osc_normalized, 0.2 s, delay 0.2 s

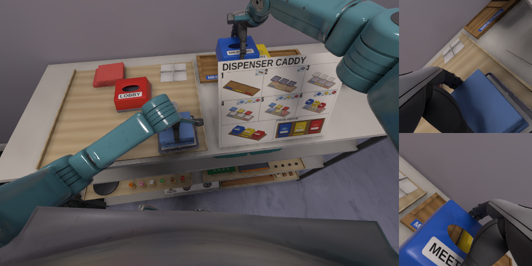R 710 -116 206, 0 0 -100, 99 12 0, 96, tips 15 -22 117, 22 115 119, 4 115 121. L 440 101 73, -3 -1 -100, -98 -21 4, 96, tips 15 17 120, 21 -109 123, 4 -108 124. Base. Camera 122 3 565, 51 2 -86, 4 -100 0

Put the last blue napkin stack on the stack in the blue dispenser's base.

[0.000, 0.000, 0.000, 0.000, 0.000, 0.000, -1.00, 0.000, 0.000, 0.000, 0.000, 0.000, 0.000, 0.000, 0.000, 0.000, 0.001, -0.001, -0.008, 0.000, 0.000, 0.000, -1.00, -0.007, 0.009, -0.001, -0.005, -0.011, -0.002, 0.000, 0.000, 0.000, 0.000, 0.000, 0.000]
